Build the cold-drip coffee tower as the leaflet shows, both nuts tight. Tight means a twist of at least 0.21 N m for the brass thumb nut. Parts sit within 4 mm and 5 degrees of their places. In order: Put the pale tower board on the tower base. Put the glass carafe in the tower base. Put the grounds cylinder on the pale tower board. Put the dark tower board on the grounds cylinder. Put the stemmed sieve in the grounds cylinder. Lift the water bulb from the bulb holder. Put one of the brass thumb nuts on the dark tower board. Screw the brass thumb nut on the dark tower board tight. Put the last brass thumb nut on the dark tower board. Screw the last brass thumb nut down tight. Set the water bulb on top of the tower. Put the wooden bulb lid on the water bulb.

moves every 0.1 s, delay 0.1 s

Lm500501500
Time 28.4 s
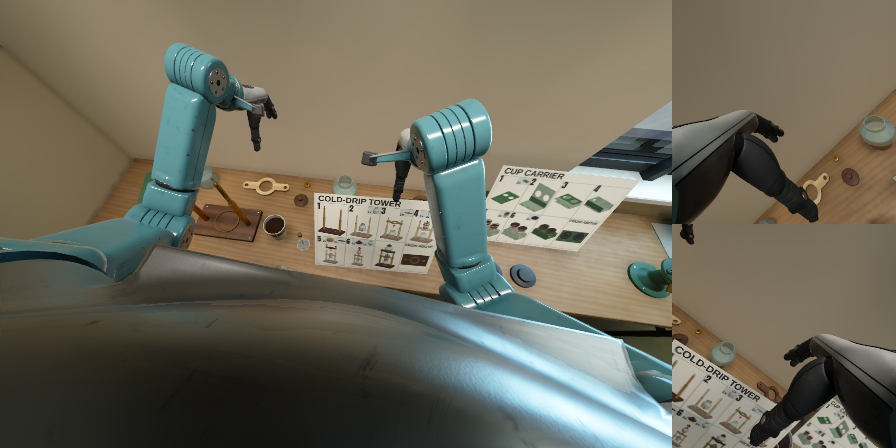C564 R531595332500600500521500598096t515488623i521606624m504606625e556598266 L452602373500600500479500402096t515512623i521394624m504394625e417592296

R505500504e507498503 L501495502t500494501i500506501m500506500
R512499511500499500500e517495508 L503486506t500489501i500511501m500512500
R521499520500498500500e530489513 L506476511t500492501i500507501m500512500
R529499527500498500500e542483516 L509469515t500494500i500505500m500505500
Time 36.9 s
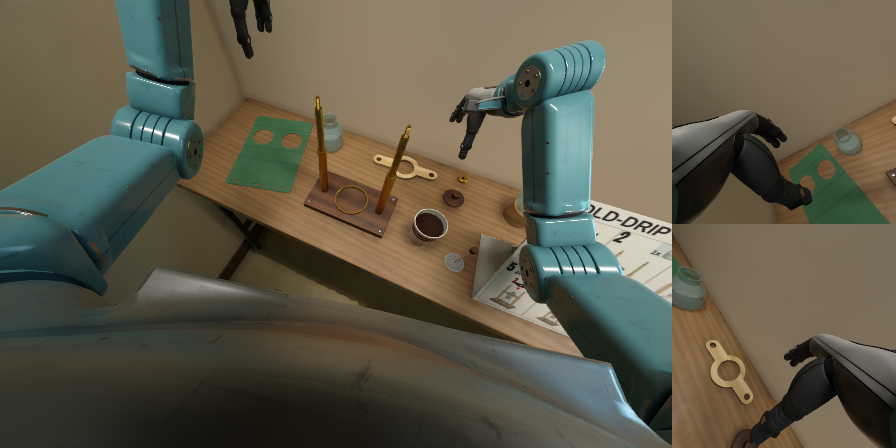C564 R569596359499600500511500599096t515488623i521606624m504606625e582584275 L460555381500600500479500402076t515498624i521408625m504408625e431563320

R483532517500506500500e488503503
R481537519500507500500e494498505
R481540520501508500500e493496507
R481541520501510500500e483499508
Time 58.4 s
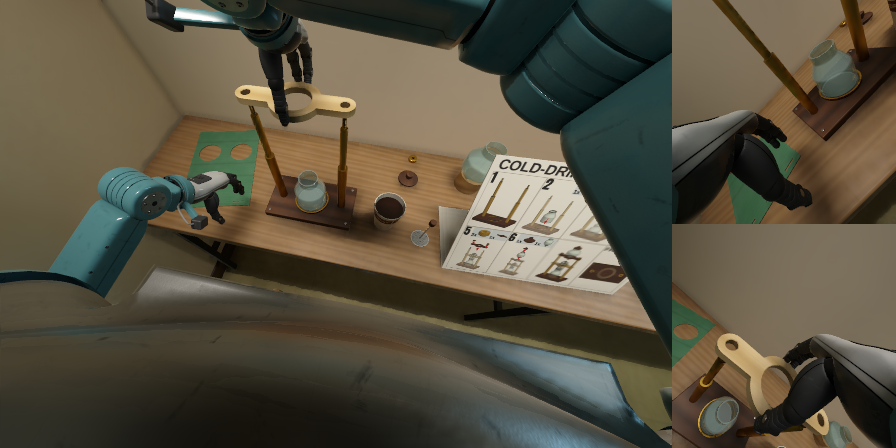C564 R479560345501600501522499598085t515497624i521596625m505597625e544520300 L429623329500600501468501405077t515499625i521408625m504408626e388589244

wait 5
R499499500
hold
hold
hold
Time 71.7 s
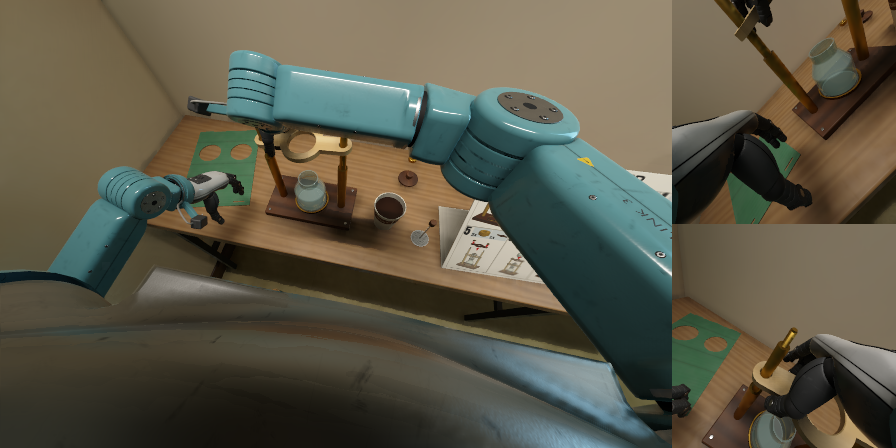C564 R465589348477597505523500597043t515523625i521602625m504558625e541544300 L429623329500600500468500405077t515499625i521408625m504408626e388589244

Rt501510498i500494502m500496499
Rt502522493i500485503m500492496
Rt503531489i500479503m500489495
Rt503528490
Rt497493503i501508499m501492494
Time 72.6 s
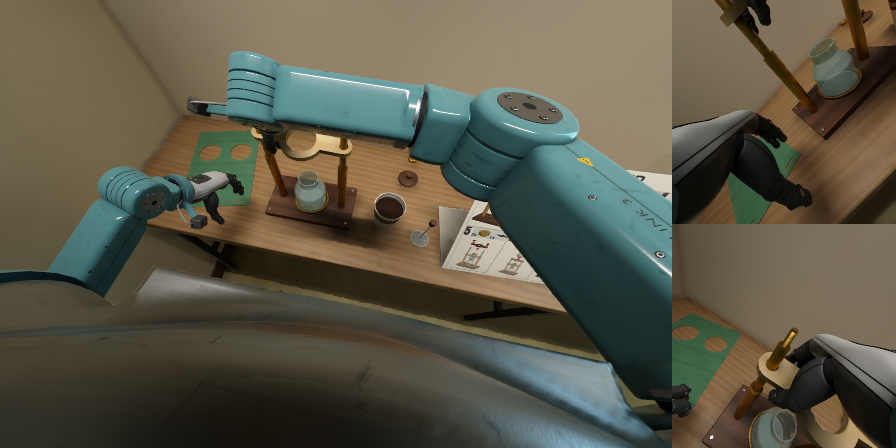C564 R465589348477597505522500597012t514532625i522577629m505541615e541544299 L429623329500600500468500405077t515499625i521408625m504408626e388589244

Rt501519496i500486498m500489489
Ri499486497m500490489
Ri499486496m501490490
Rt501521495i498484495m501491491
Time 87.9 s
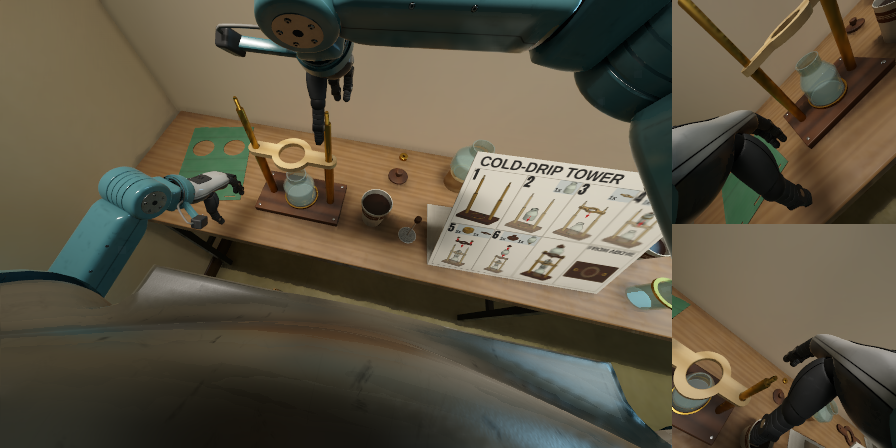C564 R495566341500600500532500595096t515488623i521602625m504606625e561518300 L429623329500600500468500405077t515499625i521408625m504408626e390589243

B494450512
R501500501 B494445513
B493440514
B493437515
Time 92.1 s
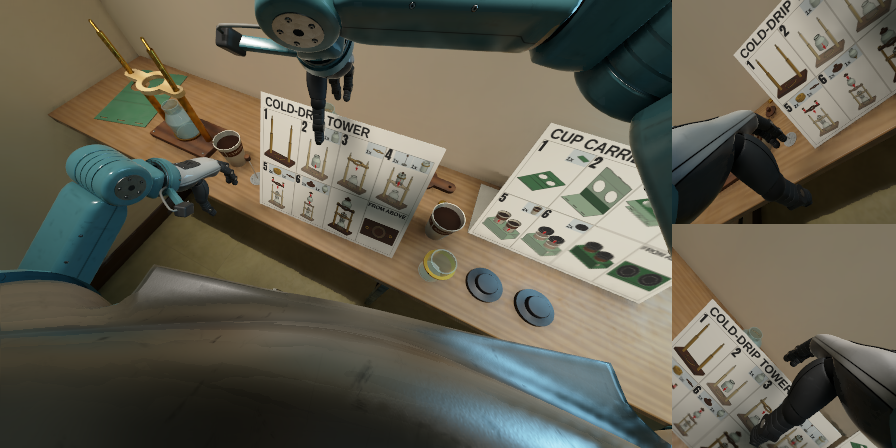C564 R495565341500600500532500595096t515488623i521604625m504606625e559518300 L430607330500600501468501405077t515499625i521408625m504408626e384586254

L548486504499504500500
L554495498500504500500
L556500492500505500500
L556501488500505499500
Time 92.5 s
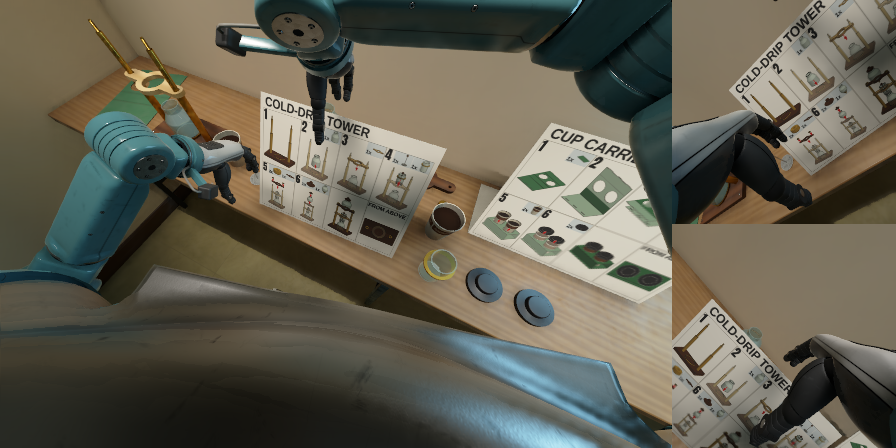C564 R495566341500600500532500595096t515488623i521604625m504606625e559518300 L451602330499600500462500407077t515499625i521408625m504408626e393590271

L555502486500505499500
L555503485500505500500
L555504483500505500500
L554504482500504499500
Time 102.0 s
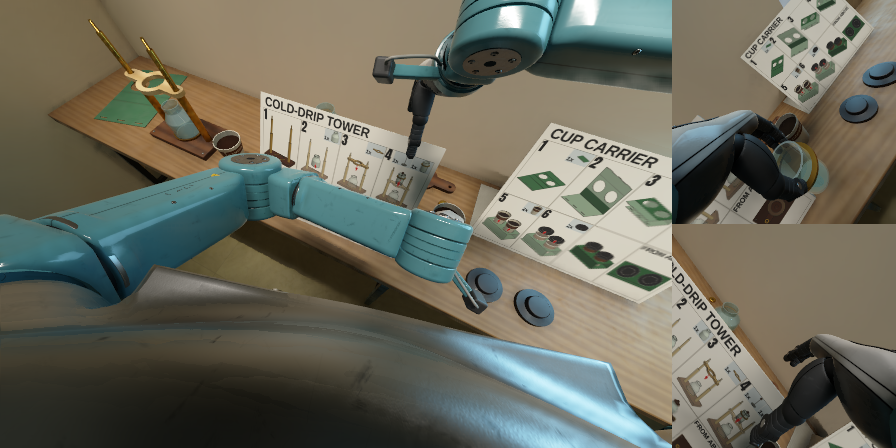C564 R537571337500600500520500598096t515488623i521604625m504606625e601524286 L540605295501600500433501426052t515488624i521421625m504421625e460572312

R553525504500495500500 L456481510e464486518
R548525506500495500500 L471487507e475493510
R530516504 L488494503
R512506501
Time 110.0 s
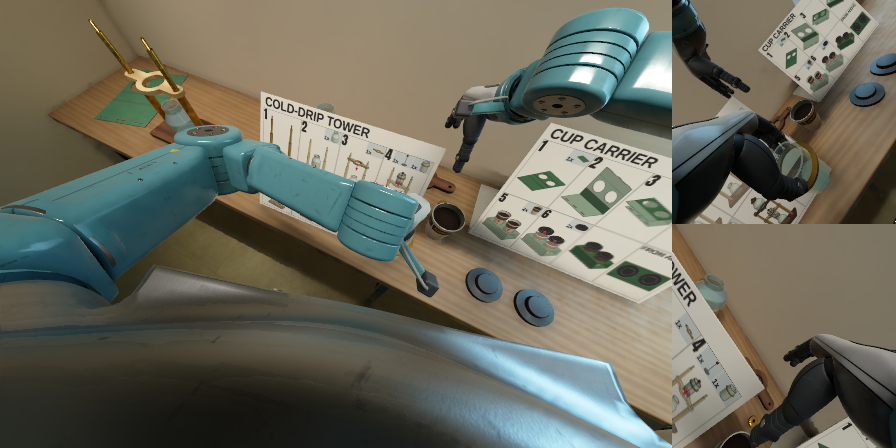C564 R556580339500600500514500599096t515488623i521604625m504606625e615530273 L528599298500600500433500426052t516488624i521422625m504421626e450568317

R525522513500495500500
R530527517500494500500
R533533519500494500500e507511490
R532536522501494500500
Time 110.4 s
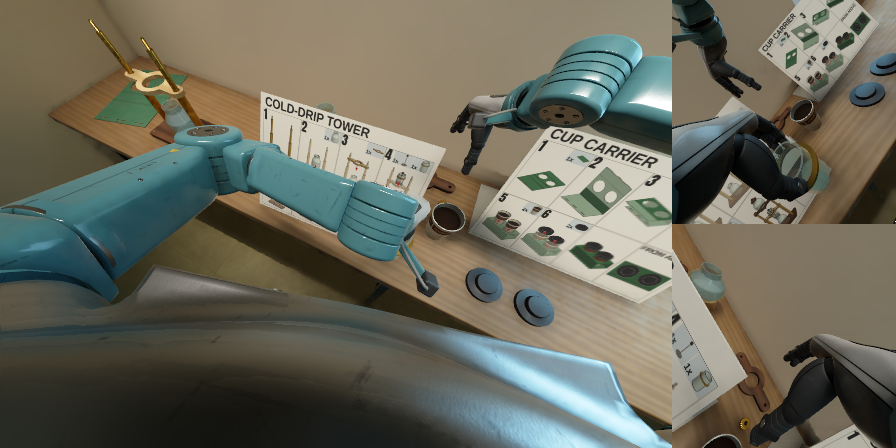C564 R567590344500600499506501600096t515488623i521604625m504606625e618535268 L528599298500600500433500426052t516488624i521422625m504421626e450568317

R529539524501495500500
R525541525500495500500
R517543526500495500500
R507544527501496500500
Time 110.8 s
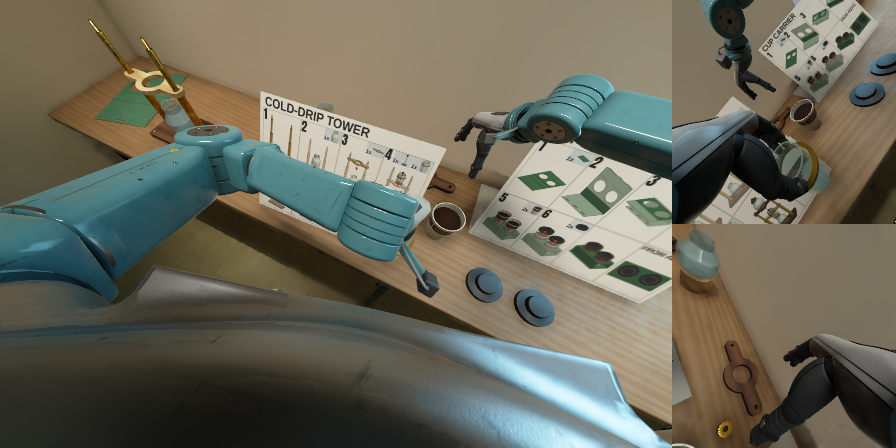C564 R579607354500600499498501600096t515488623i521604625m504606625e616542271 L528599298500600500433500426052t516488624i521422625m504421626e450568317

R493544526501497500500e476521523
R481541523501497500500e471520525 Lt500480497
R475531517
R475521511501498500500
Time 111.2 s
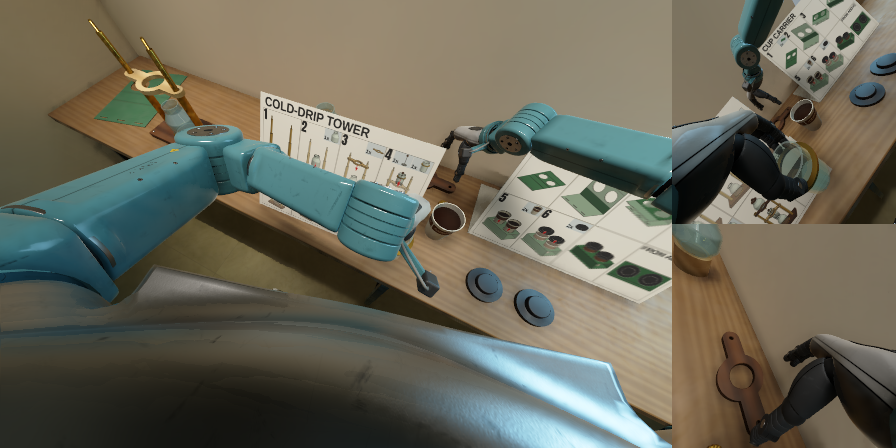C564 R575625364500600499493501600096t515488623i521604625m504606625e605551280 L528599298500600500433500426052t516488624i521422625m504421626e450568317

R478513506
R483509504
R489505502
R494503501
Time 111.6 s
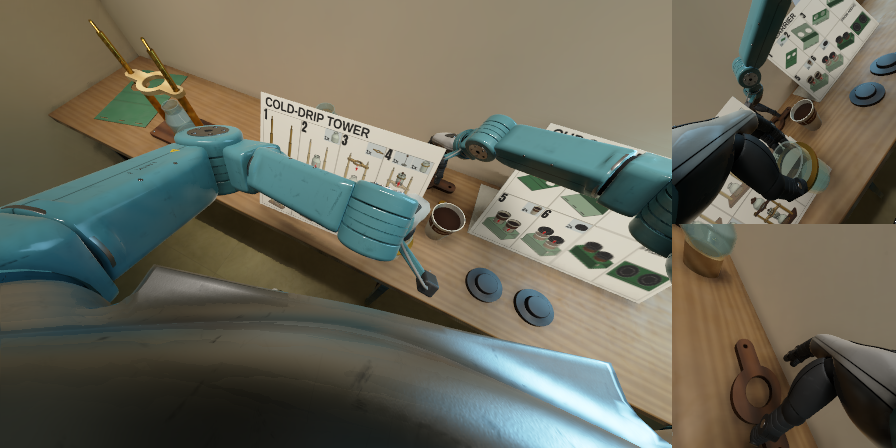C564 R567630367500600500492500600096t515488623i521604625m504606625e600554283 L528600298500600500433500426052t516488624i521422625m504421626e450568317

hold
hold
hold
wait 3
R500505500
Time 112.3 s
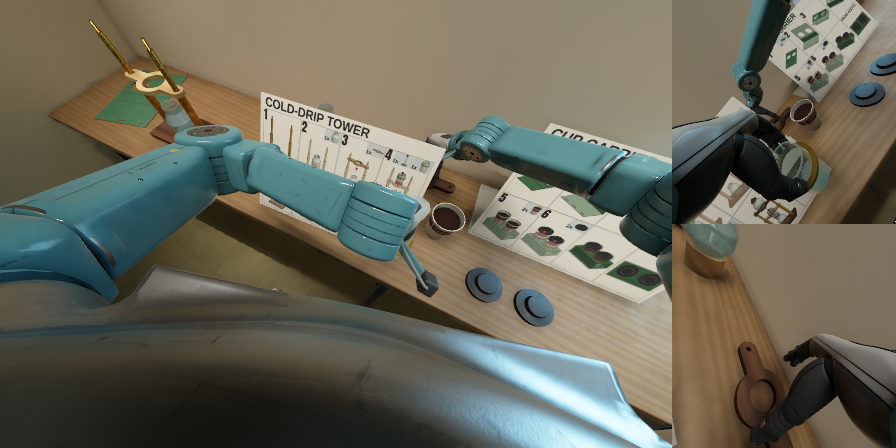C564 R566630367500600500492500600096t515488623i521604625m504606625e600554283 L528599298500600500433500426052t516488624i521422625m504421626e450568317

R501511501
R500517501
R500519501
R500518500
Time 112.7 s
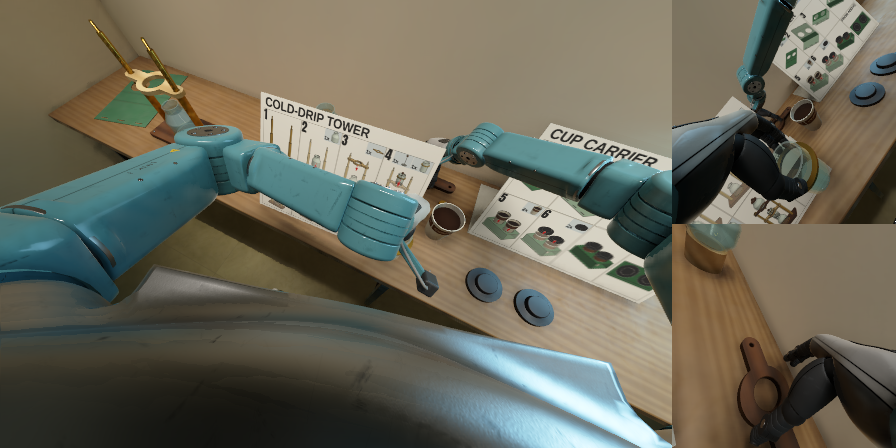C564 R566637368500600500492500600096t515488623i521604625m504606625e597558284 L528599298500600500433500426052t516488624i521422625m504421626e450568317

R500514500
R500511500
R500508500
R500506500
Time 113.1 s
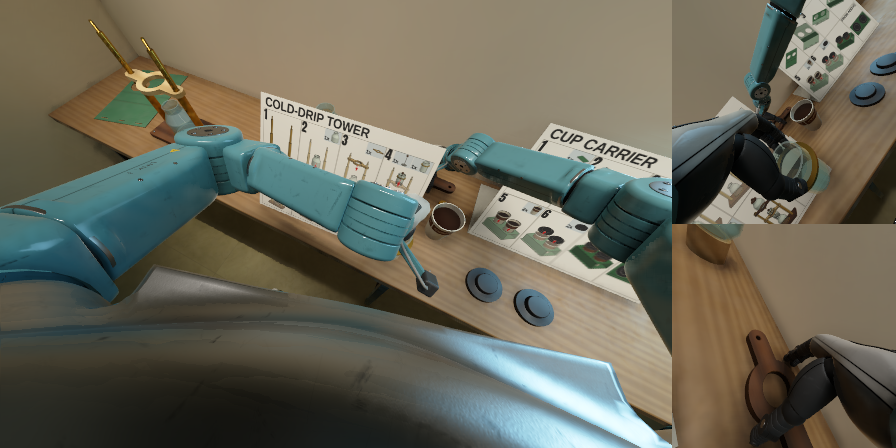C564 R566642368500600500492500600096t515488623i521604625m504606625e595561284 L528599298500600500433500426052t516488624i521422625m504421626e450568317

R500504500
R500502500
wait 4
R501500499m500501500
hold
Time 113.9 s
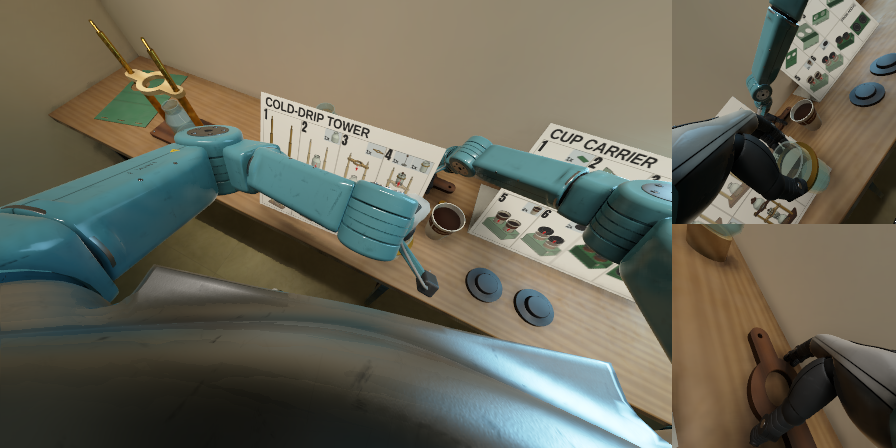C564 R567643368500600500492500600096t515488623i521604625m504606625e595561284 L528599298500600500433500426052t516488624i521422625m504421626e450568317

hold
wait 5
Rt500502501i501500500m500499500
Rt500511502i500496501m500495500
hold
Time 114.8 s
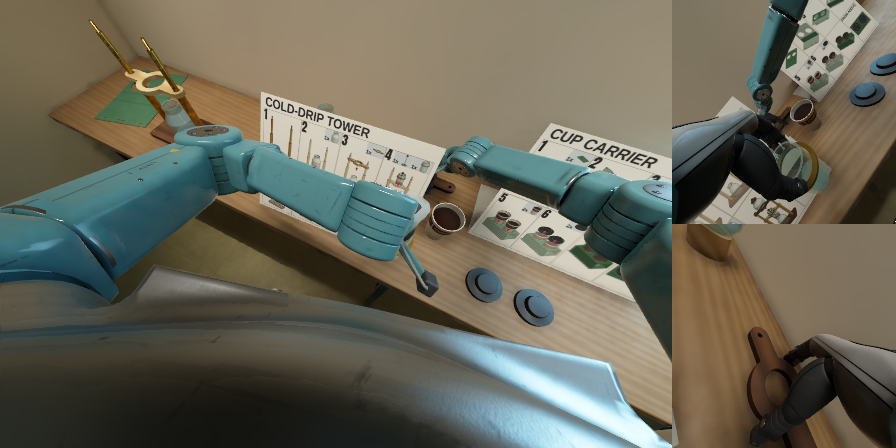C564 R567643367500600500492500600096t515488623i521603625m504606625e595561284 L528599298500600500433500426052t516488624i521422625m504421626e450568317

Rt500507501i500498500m500495500
Rt500499500i500505499m500495500
R500501500m500495500
Rm500495500
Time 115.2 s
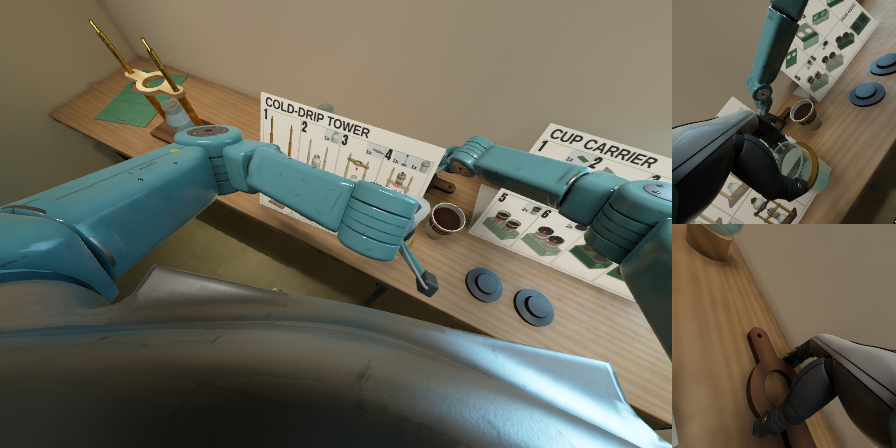C564 R567643367500600500492500600092t515494624i521600626m504600625e595561284 L528599298500600500433500426052t516488624i521422625m504421626e450568317

Rm500494500
hold
Rt500505501i501500500m500499500
Rt500513502i500495501m500497500
Rt500520502i500491502m500494500
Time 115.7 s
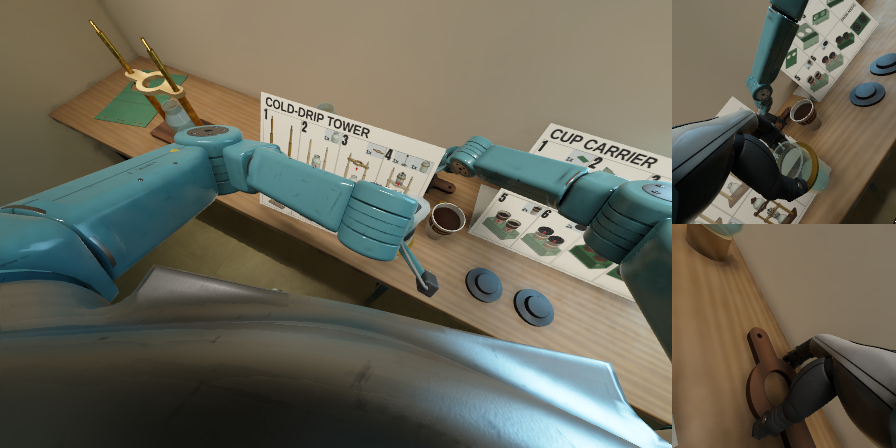C564 R567643367500600500492500600089t515495625i521599626m504597625e595562284 L528599298500600500433500426052t516488624i521422625m504421626e450568317

Rt500520502i499492502m500492501
R500500500i500492502
hold
hold
Rm500492500
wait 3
R500495500 L501491502
R500488500 L501482503
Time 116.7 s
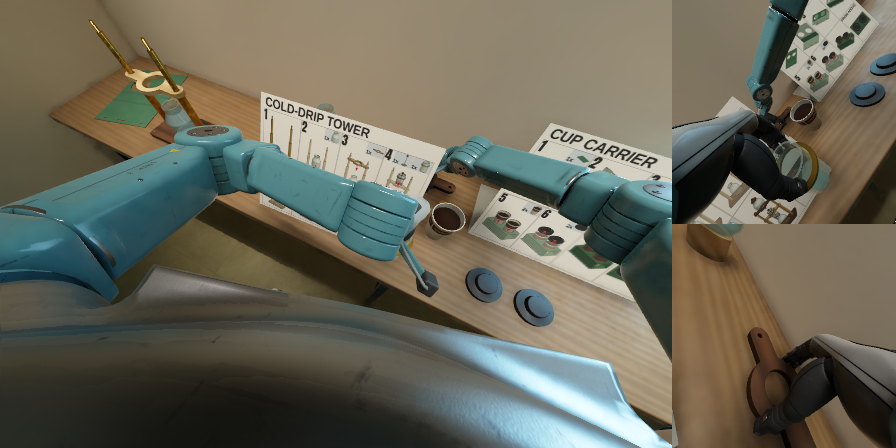C564 R567642367500600500492500600086t515496625i521598627m504596625e595561284 L528598298500600500433500426052t516488624i521422625m504421626e450567317

R502481500e509486501 L500480501e504488506
R505477499 L499485498e504487506
R513471497 L499492498e502491504
R521466495
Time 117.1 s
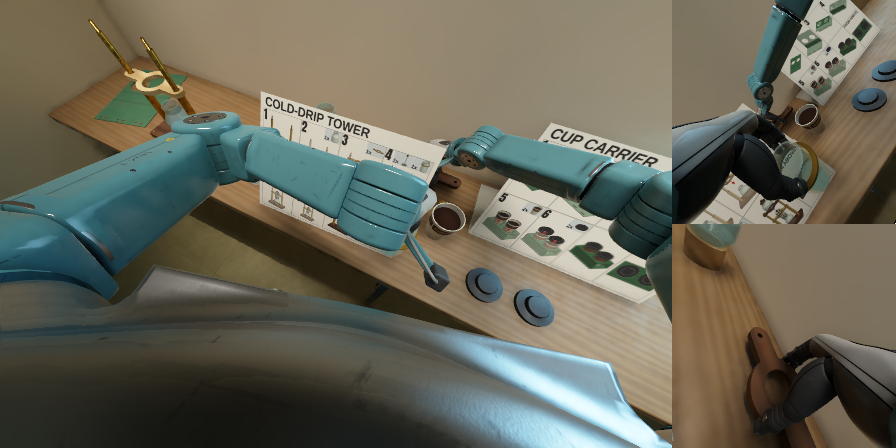C564 R569633367500600500492500600086t515496625i521598627m504596625e601555282 L528592298500600500433500426052t516488624i521422625m504421626e452563319

R527461493
R527459491
R517455490
R504453490
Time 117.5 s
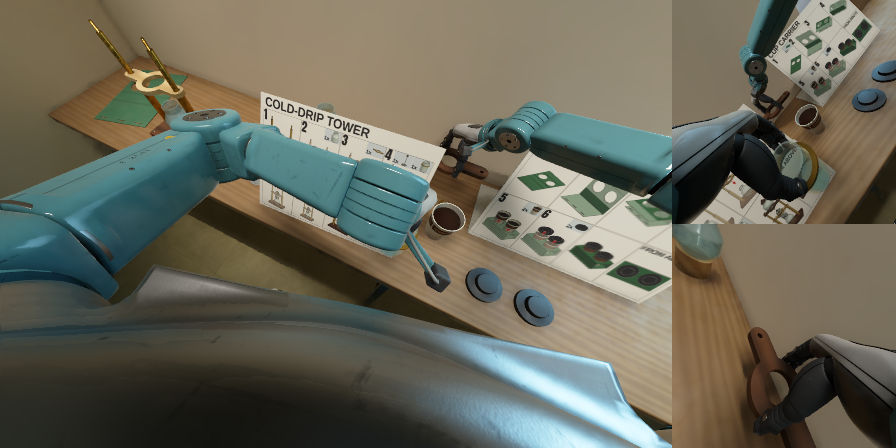C564 R579615363500600501492499600086t515496625i521598627m504596625e611545276 L527592298500600500433500426052t516488624i521422625m504421626e451563319

R487456492e507477497
R472461495
R461468498
R457474499
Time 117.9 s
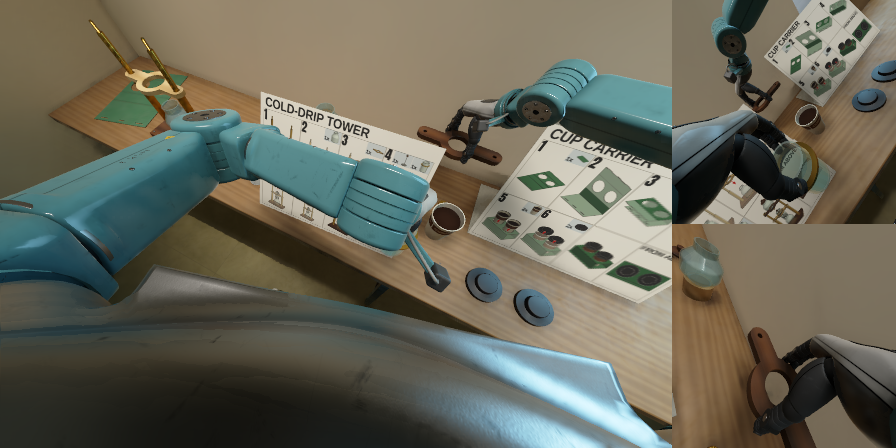C564 R570599361500600500492500600086t515496625i521598627m504596625e612538276 L527592298500600500433500426052t516488624i521422625m504421626e452563319

R461482500
R469489501
R477494502e488495512
R483497502
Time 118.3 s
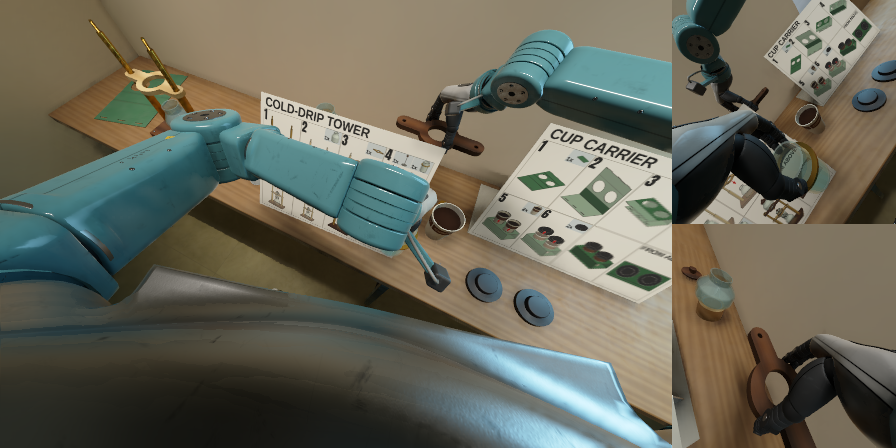C564 R556593361500600500492500600086t515496625i521598627m504596625e606535282 L527592298500600500433500426052t516488624i521422625m504421626e452563319

R490499502
hold
R500500500 L500499499
hold
hold
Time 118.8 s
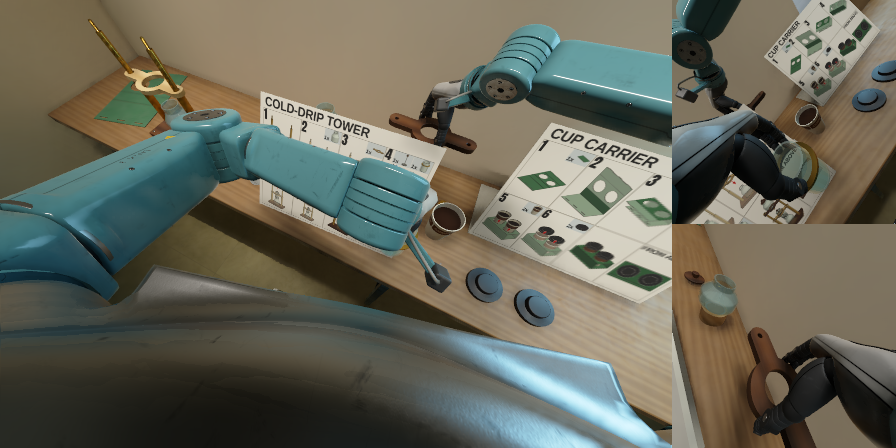C564 R553593362500600500492500600086t515496625i521598627m504596625e605535283 L527592298500600500433500426052t516488624i521422625m504421626e452562319

B501502501
B503508502
B506517505
B509526508
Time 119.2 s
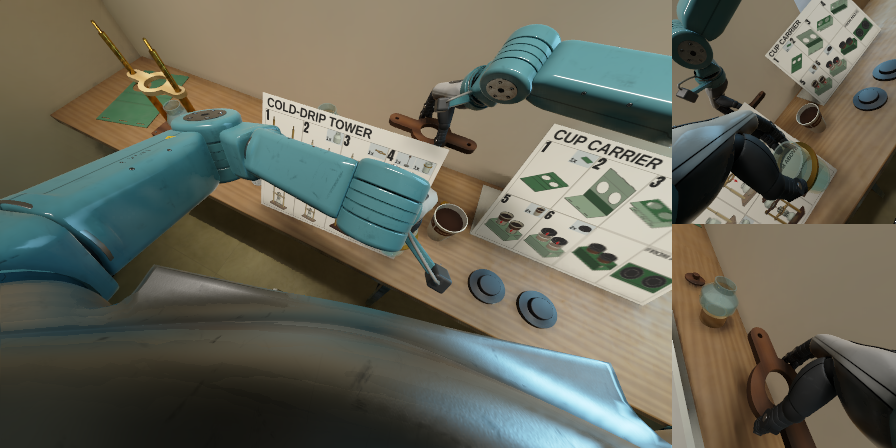C564 R553593362500600500492500600086t515496625i521598627m504596625e604535284 L527592298500600500433500426052t516488624i521422625m504421626e451562320

L498500502499500499500 B512534511
B515542513
B517548515
B519553516
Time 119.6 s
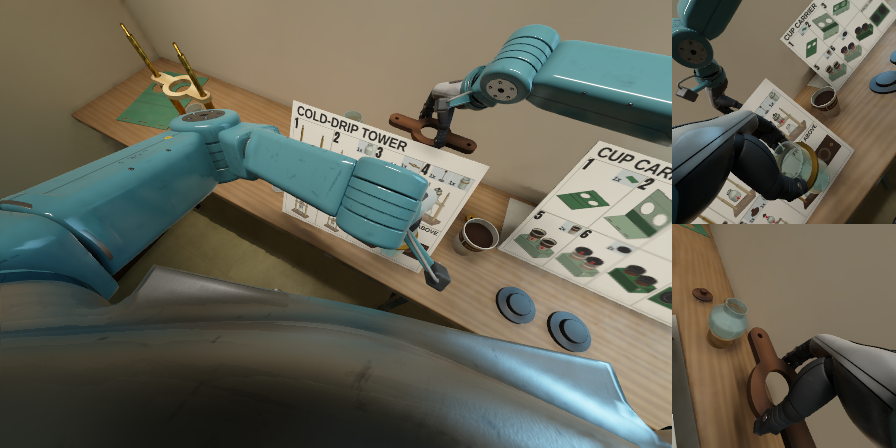C564 R553593362500600500492500600086t515496625i521598627m504596625e604535283 L527592298500600499433500426052t516488624i521422625m504421626e451563319

L499499500 B520558518
Ri498493501m501492500 B521562519
B522563520
B522564520
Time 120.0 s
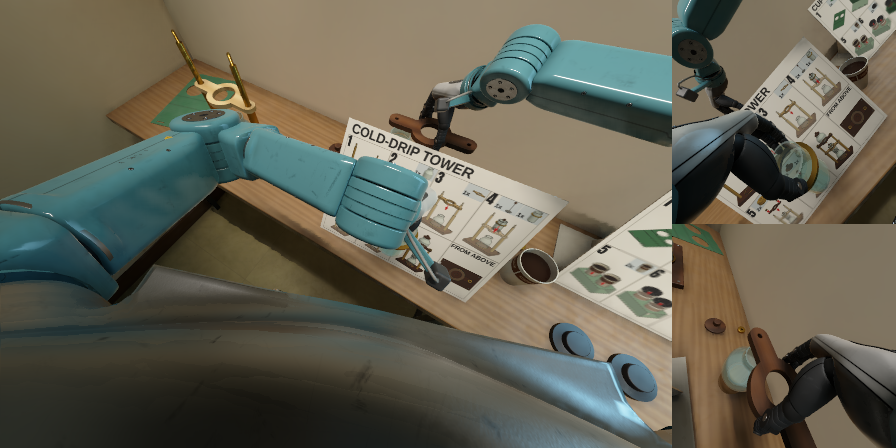C564 R553593362500600500492500600086t515496625i521598627m504596625e605535283 L527592298500600499433500426052t516488624i521422625m504421626e451563319

B522564520
B521562519
B520559518
B519555517
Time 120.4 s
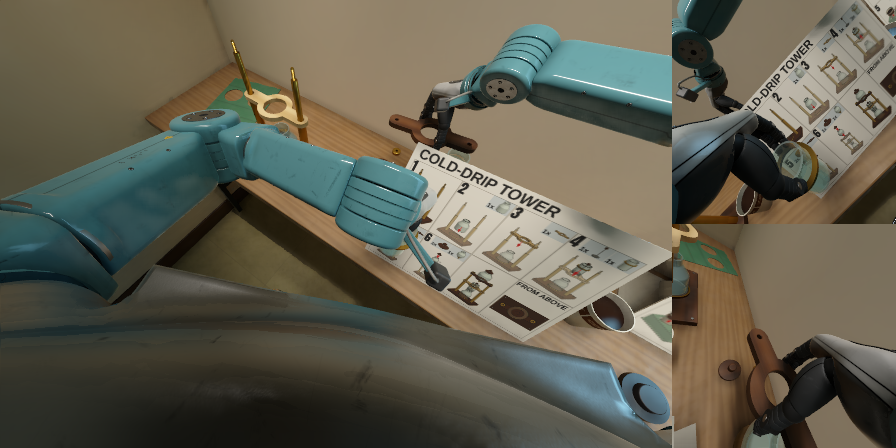C564 R553593362500600500492500600086t515496625i520598627m504596625e605535283 L528592298501600499433500426052t516488624i521422625m504421626e452563319

B518550516
B516544514
B513537511
B510529509
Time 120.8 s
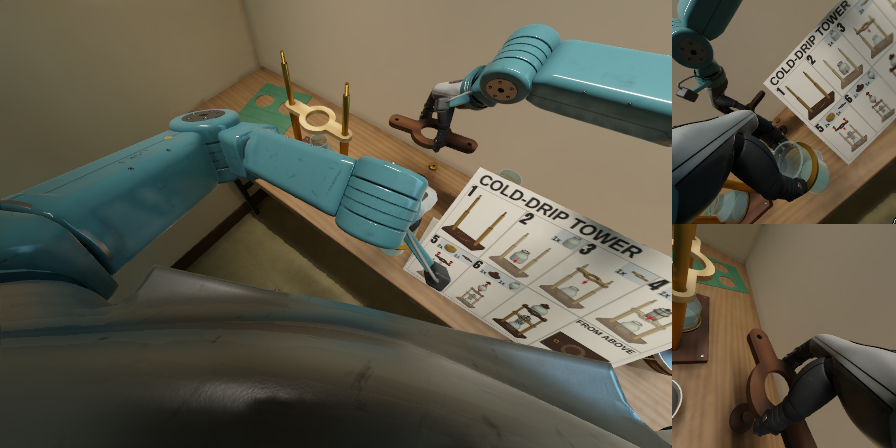C564 R554593362500600500492500600086t515496625i520598627m504596625e605535283 L528592298501600499433500426052t516488624i521422625m504421626e452563319

B508521507
B505512504
hold
hold
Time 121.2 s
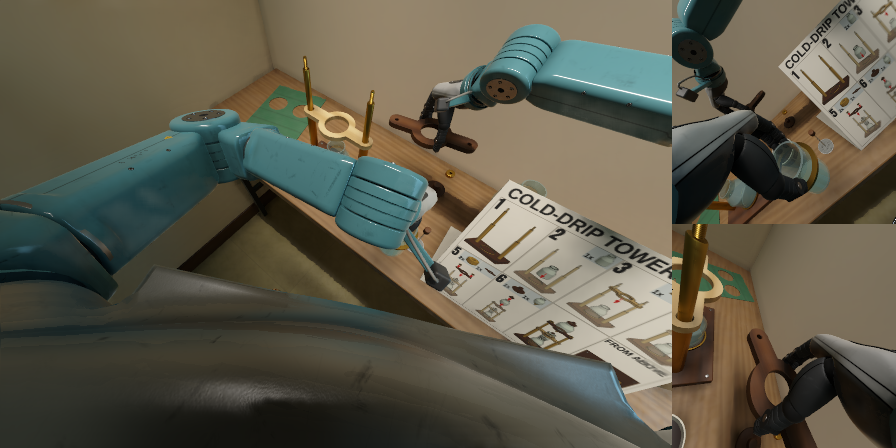C564 R554593362500600500492500600086t515496625i520598627m504596625e605535283 L528592298501600499433500426052t516488624i521422625m504421626e452563319

hold
hold
Rt500520502i500494502
hold
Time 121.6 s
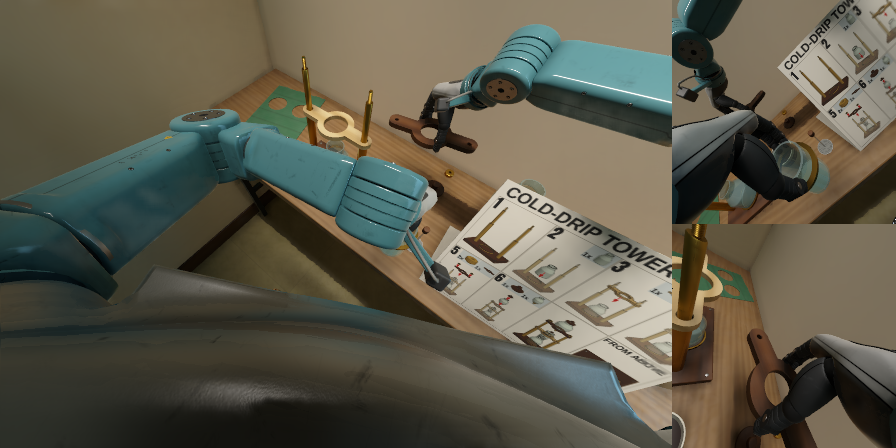C564 R553593362500600500492500600086t515496625i520598627m504596625e605535283 L527592298500600499433500426052t516488624i521422625m504421626e451563319

hold
R500491500 L494494508500498500500e492490506
R500482500 L488489519500497500500e484480510
R500472500 L481483529500495500500e474470514
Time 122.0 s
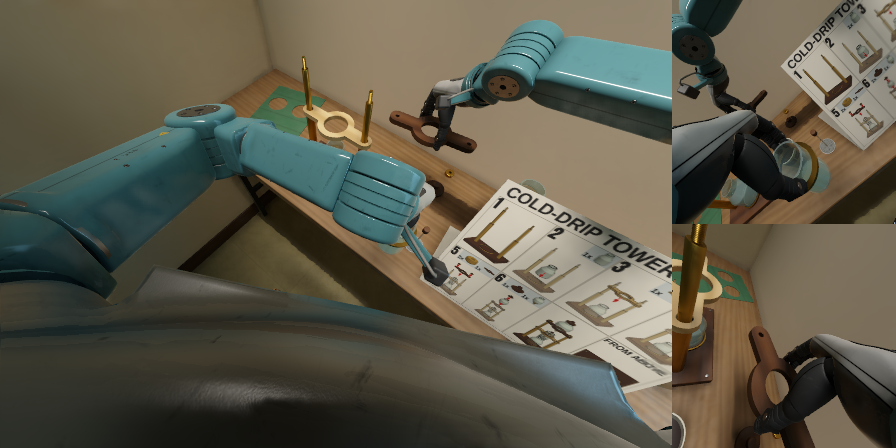C564 R553589362500600500492500600086t515497625i521599626m504597625e605533283 L525590302500600500435500424052t516488624i521422625m504421626e448559321

R499466500 L477480535500494500500e467468513
R500460500 L474477540500494500500e463473508
R500459500t499518501i500492502 L472477543500494501500e461480504
R500465500 L471477545501494501500
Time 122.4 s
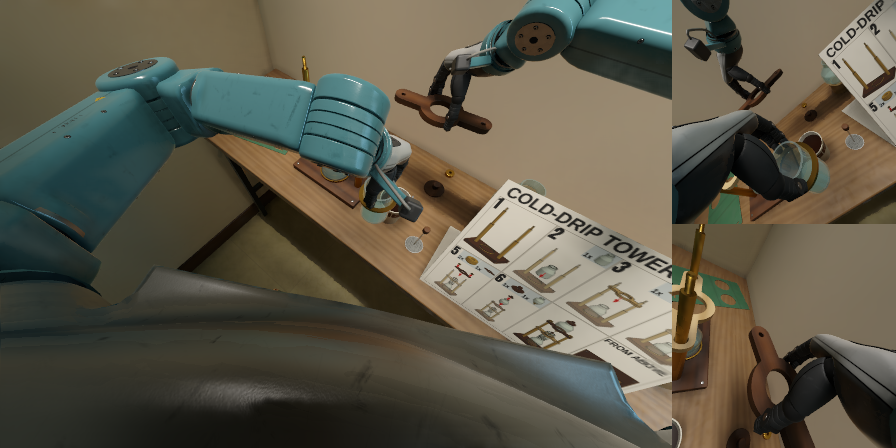C564 R553574362500600500492499600086t515497625i521599626m504597625e605526283 L515581318500600499441500419052t516488624i521422625m504421626e433548325

R500474500 L471478545501494500500
R500481500 L472478546500495500500
R500485500 L473480547500496500500
R500489500 L474482548501496500500
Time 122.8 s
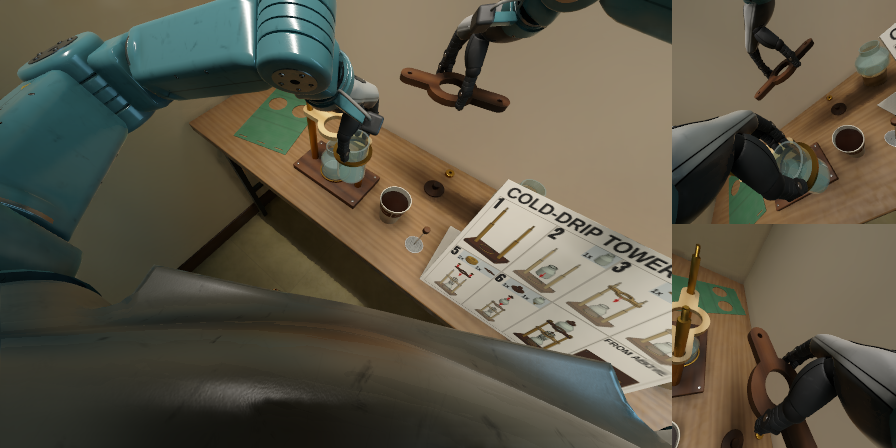C564 R554565362500600500492500600086t514497625i521599626m504597625e605522282 L503572337500600500447500415052t516488624i521422625m504421626e419543324

R500493500 L476485549501496500500
L481491552
R500498500 L487496552501498500500
L495503544
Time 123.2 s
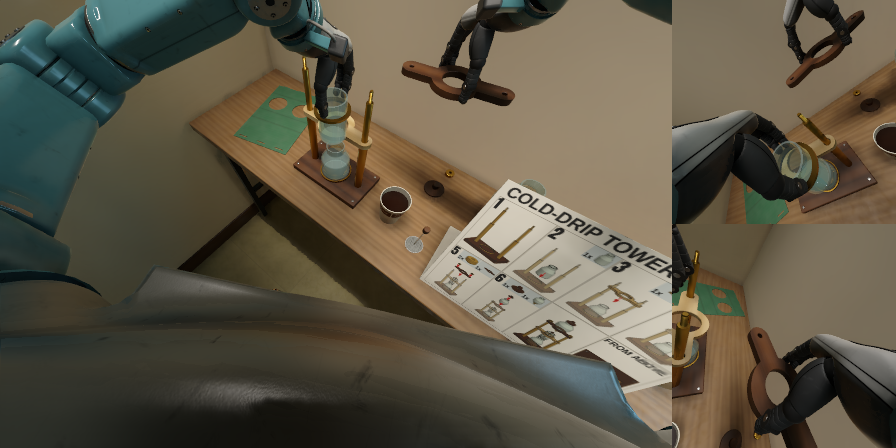C564 R553563362500600500492500600086t514497625i521599626m504597625e604521282 L495568359500600500451500413052t516488624i521422625m504421626e414541323

Rt501518502 L503506534501499500500
R500500500 L508508523
L509508516
L507506509
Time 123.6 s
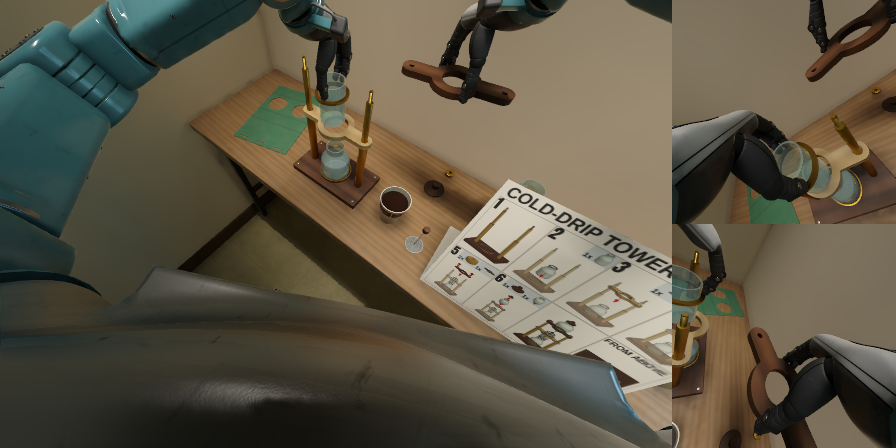C564 R553563362500600500492500600086t514497625i521599626m504597625e604521283 L497571370500600500452500412052t516488624i521422625m504421626e419542324

L504503505
L502501502
hold
L501500500
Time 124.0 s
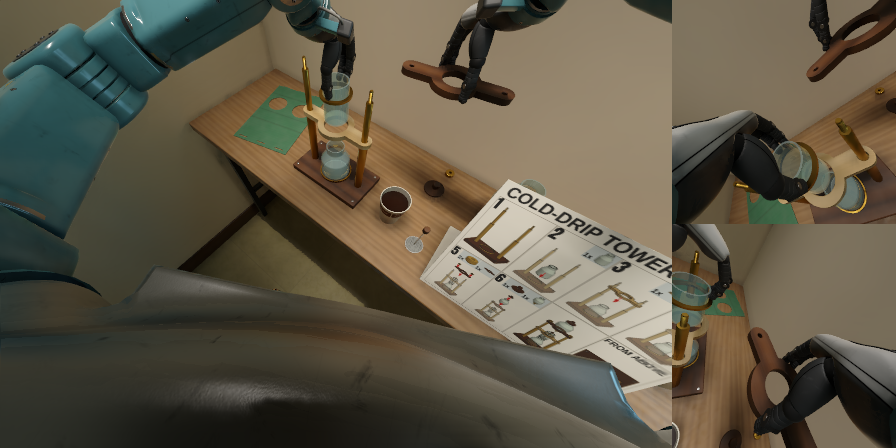C564 R553563362500600500492500600086t515497625i521599626m504597625e604521283 L498572372500600501452501412052t516488624i521422625m504421626e420542324

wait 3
L500500500
L500502499499500501500
L500503499
L500503499
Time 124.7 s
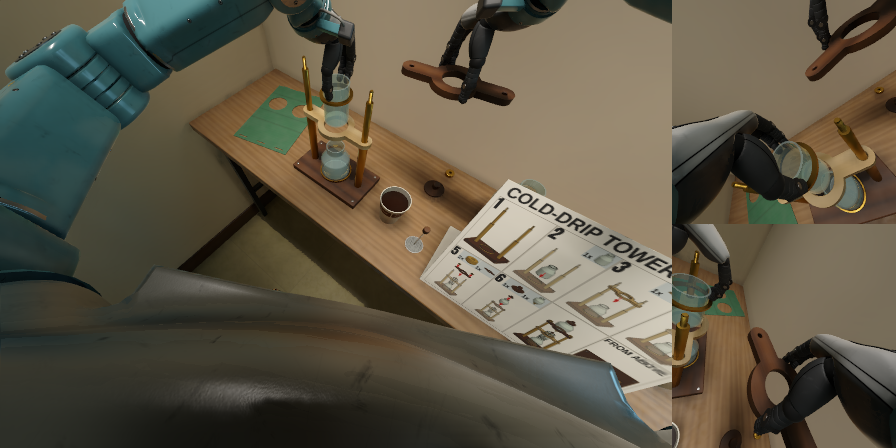C564 R553563362500600500492500600086t515497625i521599626m504597625e604521283 L498573371499600500452499412052t516488624i521422625m504421626e421542324

L500503500t500480497m501508497
Rt502518501m500491500 L500504500
L500505500
L500505500
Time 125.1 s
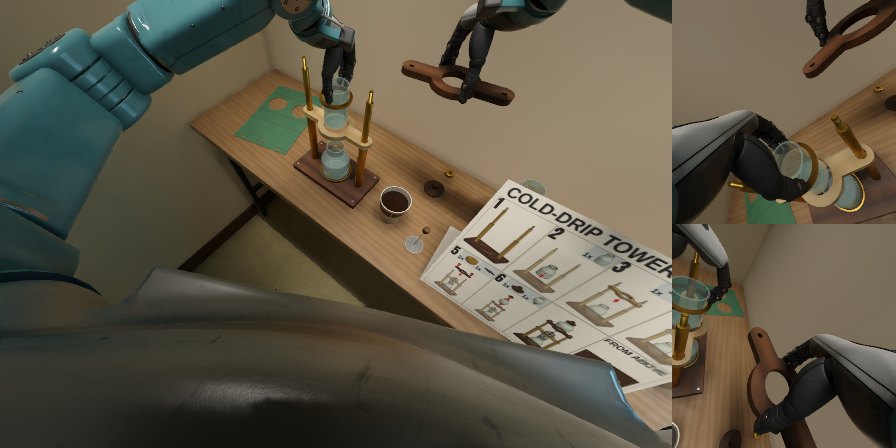C564 R553563362500600500492500600086t516497625i521599626m504597625e604521283 L498575371499600500452499412052t515488624i521422625m504421625e421543324

L500505500
L500505500
L499504500
hold
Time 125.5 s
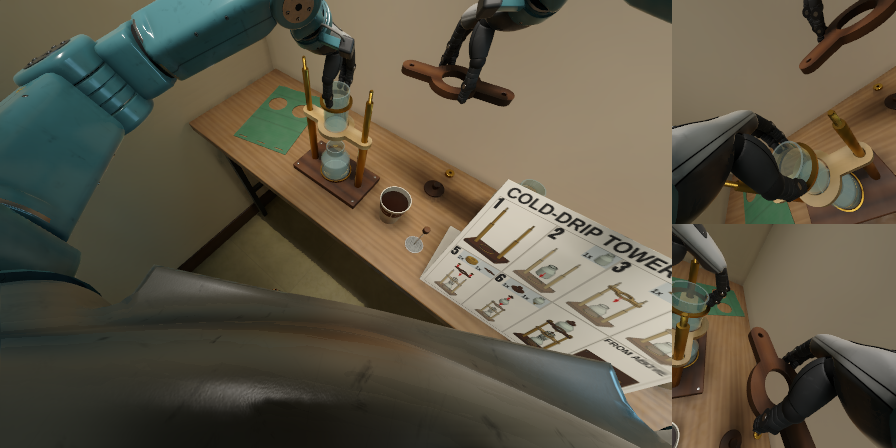C564 R553563362500600500492500600086t516497625i521599626m504597625e604521283 L498577371499600500452499412052t515488624i521422625m505421625e420544324

Rt499517502
hold
hold
L500507500
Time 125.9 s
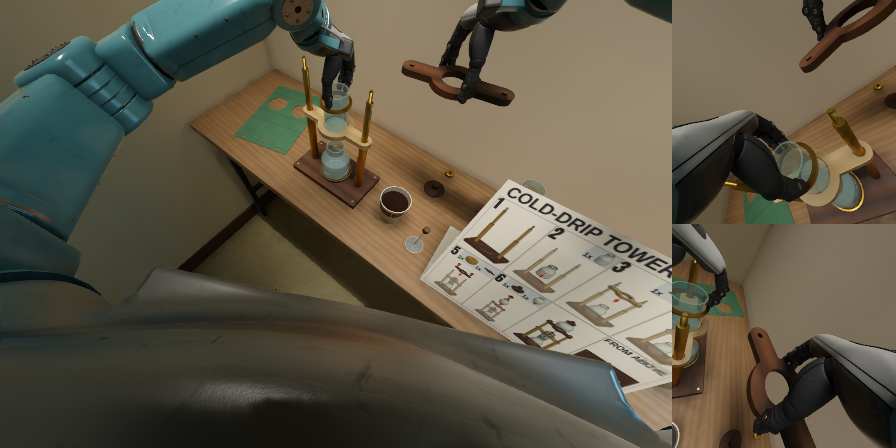C564 R553563362500600500492500600086t515497625i521598627m504597625e604521283 L498577371499600500452499412052t515488624i521422625m505421625e420545324

L500514499
L500520499t502480497
L500521500
L500519500
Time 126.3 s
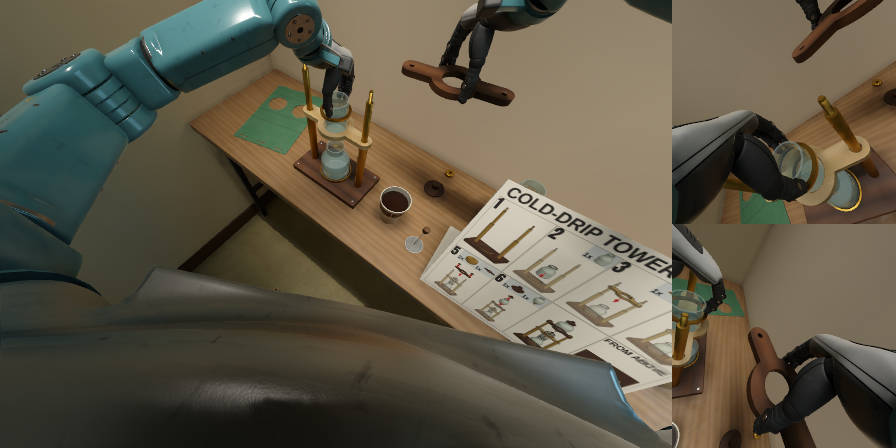C564 R553563362500600500492500600086t515497625i521598627m504597625e604521283 L498584371499600500452499412052t516488624i521422625m505421625e420548323

L500515500
L500511500
L500508500
L500505499
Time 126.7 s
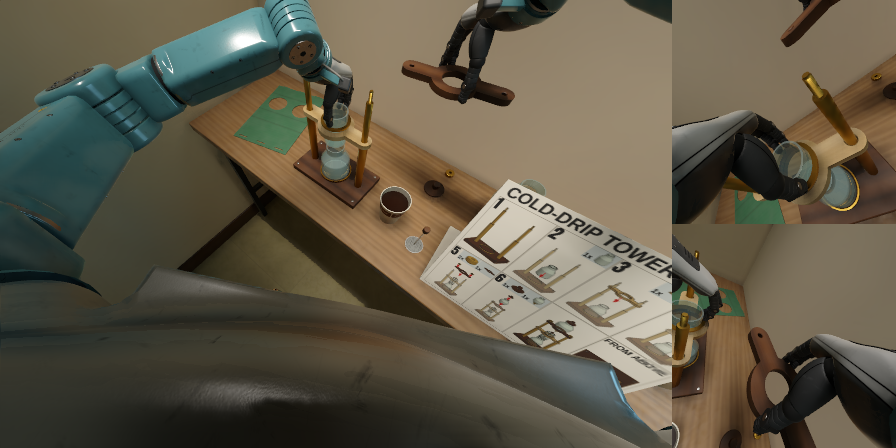C564 R553563362500600500492500600086t515497625i521598627m504597625e604521283 L498590371499600500452499412052t516488624i521422625m505421625e420551322

L500504500
hold
hold
hold
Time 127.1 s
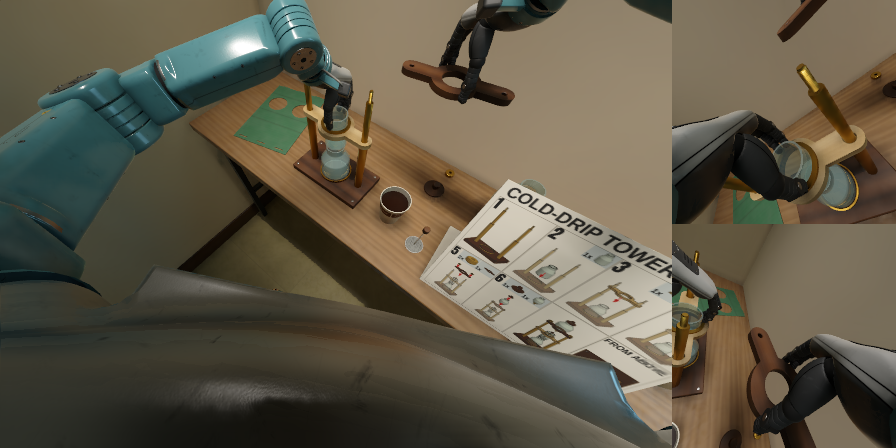C564 R553563362500600500492500600086t515497625i521598627m504597625e604521283 L498591371499600500452499412052t516488624i521422625m505421625e419552322

R500492500500503500500 Lt501490499i499506499m500504499
R500484500500505500500 L500499499t500501500i500501500m500501500
R499482500500506499500 L500494499i500499500m500499500
R500487500500505499500 L500487500t500501500i500498500m500498500
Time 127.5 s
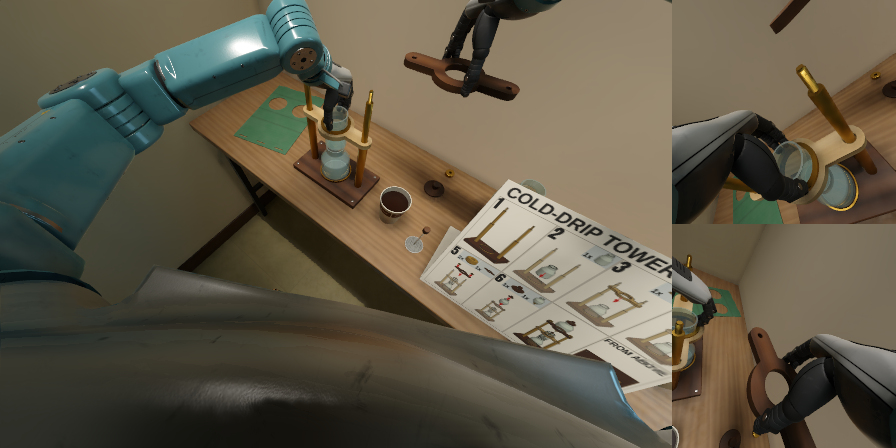C564 R553558362500600500498500600086t515497625i521598627m504597625e603518283 L498590371499600500452499412055t516491624i521421625m504421625e419551322

R500491501500503500500 L499479499t500501500i500497500m500497500
R500495500500502500500 L497475495t500502500i500497500m500497500
R499497500t499518501 L490474484t500507500i500491500m500491500e487486499
R499499500 L484475471t500512500i500486500m500487500e478487496
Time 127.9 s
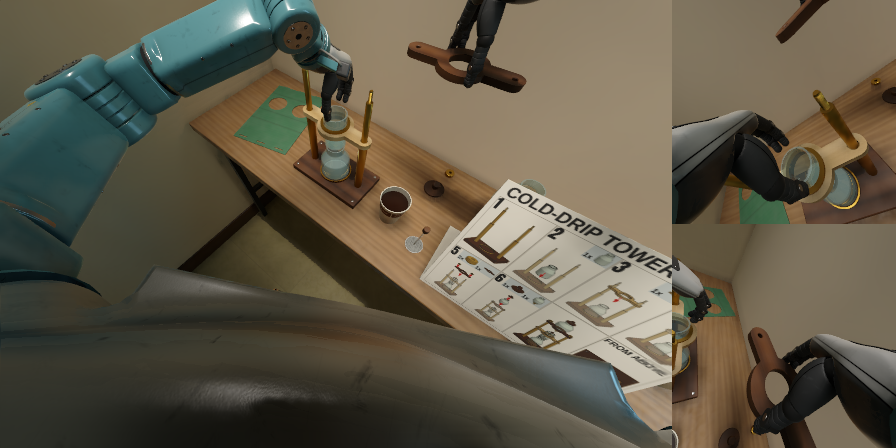C564 R553555362500600500501500600086t515497625i521598627m504597625e602517283 L496580368499600500452500412062t516493624i521416625m504416625e417547322

L486483457t499509500i500489500m500489500e478493494
L495494448e486499495
L509505446
L519512448
